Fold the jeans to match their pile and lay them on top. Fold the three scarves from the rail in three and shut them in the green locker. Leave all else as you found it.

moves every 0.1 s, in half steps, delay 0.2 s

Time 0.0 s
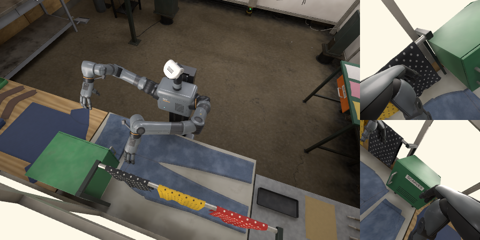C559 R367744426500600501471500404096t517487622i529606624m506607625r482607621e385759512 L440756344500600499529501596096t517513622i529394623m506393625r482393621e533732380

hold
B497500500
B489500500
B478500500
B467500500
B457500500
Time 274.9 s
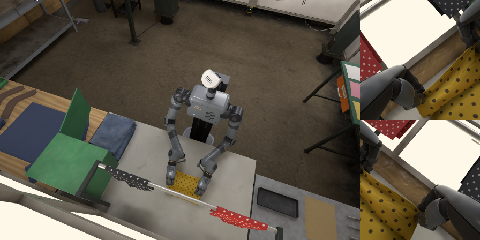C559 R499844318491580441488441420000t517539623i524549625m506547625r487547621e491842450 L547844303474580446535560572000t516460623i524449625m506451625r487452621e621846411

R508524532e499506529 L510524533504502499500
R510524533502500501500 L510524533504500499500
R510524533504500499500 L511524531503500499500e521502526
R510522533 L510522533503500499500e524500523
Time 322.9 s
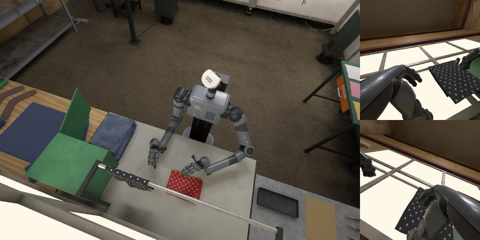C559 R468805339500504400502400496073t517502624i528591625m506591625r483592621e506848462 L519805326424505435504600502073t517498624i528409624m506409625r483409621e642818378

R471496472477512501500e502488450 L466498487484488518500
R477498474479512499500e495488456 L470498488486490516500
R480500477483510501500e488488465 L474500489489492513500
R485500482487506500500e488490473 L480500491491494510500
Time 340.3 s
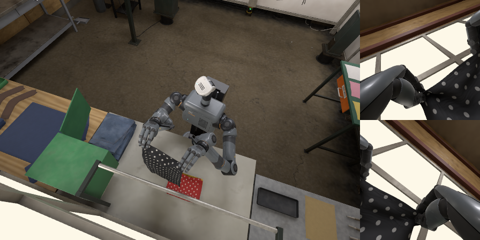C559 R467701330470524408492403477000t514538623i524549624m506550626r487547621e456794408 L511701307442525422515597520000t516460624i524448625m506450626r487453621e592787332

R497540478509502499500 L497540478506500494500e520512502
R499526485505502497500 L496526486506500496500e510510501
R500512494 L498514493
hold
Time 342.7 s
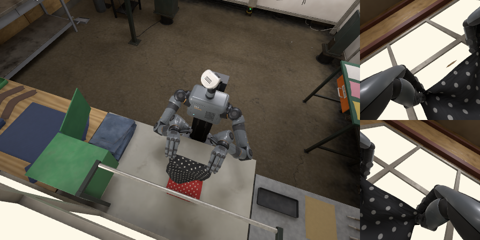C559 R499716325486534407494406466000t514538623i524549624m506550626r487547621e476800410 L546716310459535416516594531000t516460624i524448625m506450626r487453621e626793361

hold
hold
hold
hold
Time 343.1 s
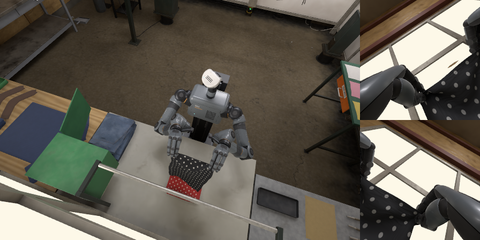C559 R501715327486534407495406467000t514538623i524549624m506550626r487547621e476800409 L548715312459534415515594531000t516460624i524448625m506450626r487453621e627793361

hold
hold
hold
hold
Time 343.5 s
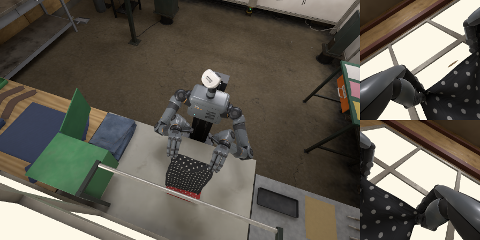C559 R501715326486534407495406467000t514538623i524549624m506550626r487547621e476800409 L548715312460534415515594531000t516460624i524448625m506450626r487453621e627793361

hold
hold
hold
hold
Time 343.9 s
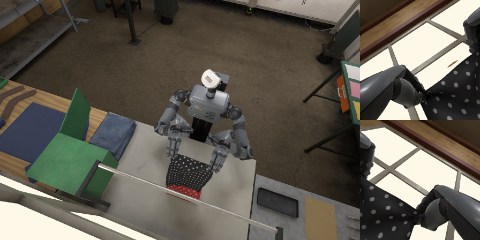C559 R501715326486534407495406467000t514538623i524549624m506550626r487547621e476800409 L548715312460534415515594531000t516460624i524448625m506450626r487453621e627793361

hold
hold
hold
hold
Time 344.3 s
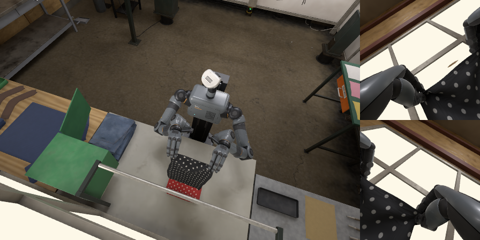C559 R501715326486534407495406467000t514538623i524549624m506550626r487547621e476800409 L548715312460534415515594531000t516460624i524448625m506450626r487453621e627793361

hold
hold
hold
hold
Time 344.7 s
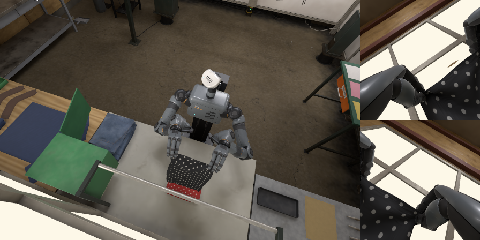C559 R501715326486534407495406467000t514538623i524549624m506550626r487547621e476800409 L548715312460534415515594531000t516460624i524448625m506450626r487453621e627793361

hold
hold
hold
hold
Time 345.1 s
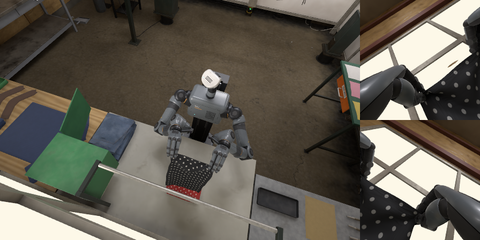C559 R501715326486534407495406467000t514538623i524549624m506550626r487547621e476800409 L548715312460534415515594531000t516460624i524448625m506450626r487453621e627793361

hold
hold
hold
hold
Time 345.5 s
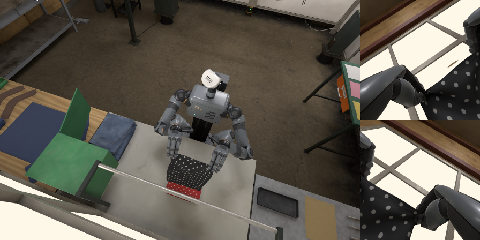C559 R501715326486534407495406467000t514538623i524549624m506550626r487547621e476800409 L548715312460534415515594531000t516460624i524448625m506450626r487453621e627793361

hold
hold
hold
hold
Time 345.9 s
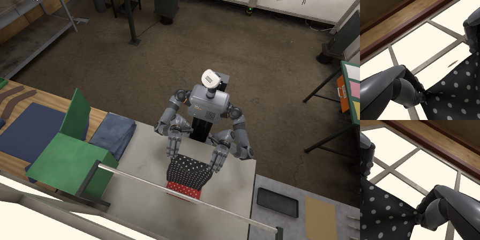C559 R501715326486534407495406467000t514538623i524549624m506550626r487547621e476800409 L548715312460534415515594531000t516460624i524448625m506450626r487453621e627793361

hold
hold
hold
hold
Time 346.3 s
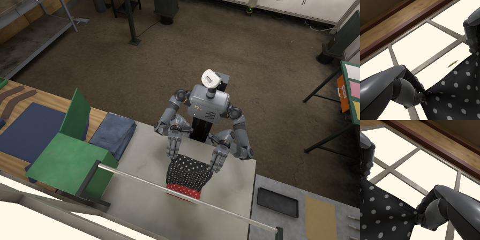C559 R501715326486534407495406467000t514538623i524549624m506550626r487547621e476800409 L548715312460534415515594531000t516460624i524448625m506450626r487453621e627793361

hold
hold
R499504496 L499502496
R497508489503500499500 L497506489503500499500
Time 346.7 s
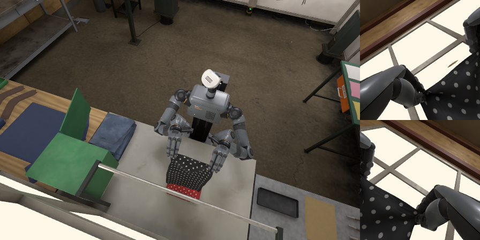C559 R501715326486534407495406467000t514538623i524549624m506550626r487547621e476800409 L548715312460534415515594531000t516460624i524448625m506450626r487453621e627793361

R494512481506500500500 L496510482505500497500
R492514479506500500500 L495510477505500497500
R493514477507500498500 L495510475507500498500
R493516477507500498500 L495510475507500498500
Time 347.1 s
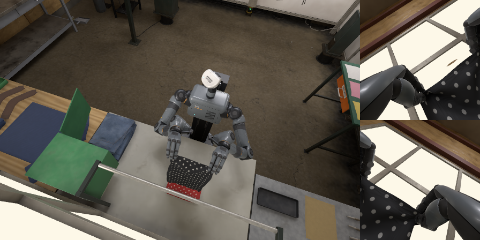C559 R500717324486536408495407464000t514538623i524549624m506550626r487547621e476800409 L548716309460536416516593532000t516460624i524448625m506450626r487453621e627793361

R493516477506500500500 L495512475505500497500
R494516475506500500500 L493512477505500497500
R494514475507500498500 L495512475505500497500
R493514477507500498500 L495512475505500497500
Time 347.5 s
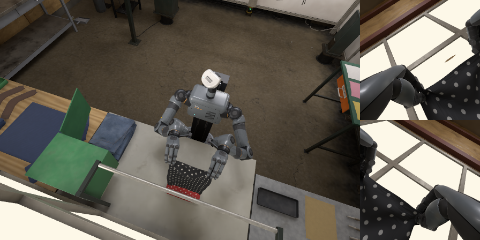C559 R499720319487540409494408460000t514538623i524549624m506550626r487547621e477799409 L547718304460540417518591536000t516460624i524448625m506450626r487453621e626792361

R494512481504500499500 L496510480505500497500
R495512484504500499500 L497508484504500499500
R496508488 L498504487504500499500
R496506492502500501500 L499504491
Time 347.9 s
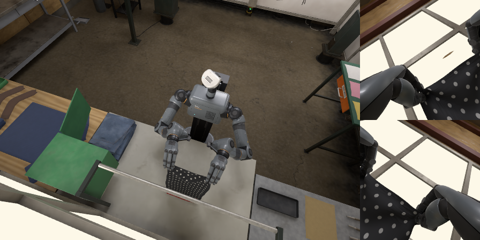C559 R497723314487545412493411456000t514538623i524549624m506551626r487547621e477799408 L546721299461544419520590540000t516460624i524448625m506450626r487453621e625792361

R499514497504500499500 L501512498503500499500
R501522503506500500500 L501522504505500497500
R503530509509500499500 L503530509508500496500
R504536518511500497500 L505536516510500495500
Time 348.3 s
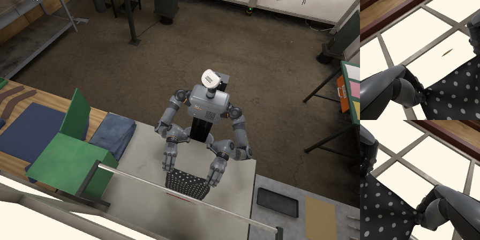C559 R496726311487547413493412453000t514538623i524549624m506551626r487547621e477799408 L545724296462547421520588543000t516460624i524448625m506450626r487453621e624792361

R508534526513500498500 L508534526513500494500e517508506
R508528532513500498500 L510530533513500494500e520504504
R509526537511500497500 L512526535510500495500e517506506
R511526537511500497500 L511526537510500495500
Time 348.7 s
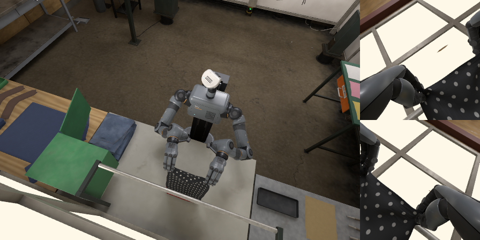C559 R497733314488553416492415447000t514538623i524549624m506551626r487547621e477802410 L546730299463553424523585548000t516460624i524448625m506450626r487453621e627795362

R511526537513500500500 L512526540513500494500
R512528540513500500500 L512528540513500494500
R512528542513500498500 L512528540510500495500
R512528542513500498500 L513528542510500495500
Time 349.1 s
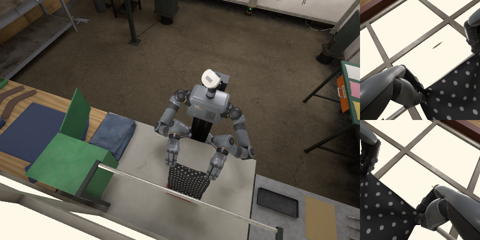C559 R500740323489562422491421439000t514539623i524549624m506551626r487547621e476806412 L549738308466562429527579556000t516460624i524448625m506450626r487453621e630796363

R513526542511500497500e495510509 L513526542511500493500
R513528542511500497500 L513528542513500494500
R512530542513500498500 L513528542512500496500
R513528542513500498500 L513528542510500495500
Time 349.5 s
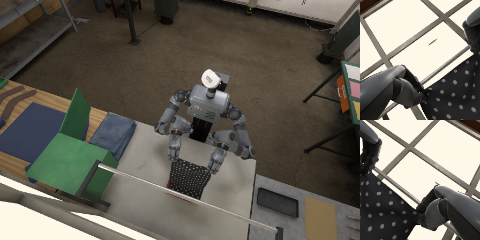C559 R502746331489568427490426433000t514539623i524549624m506551626r487547621e475809415 L551744316468567433529574561000t516460624i524448625m506450626r487453621e633799365

R512528540513500498500 L512530540511500493500
R513530538513500500500 L513530538513500494500
R512532535513500500500 L512530535512500496500
R508532532513500498500 L510530533510500495500e513506506
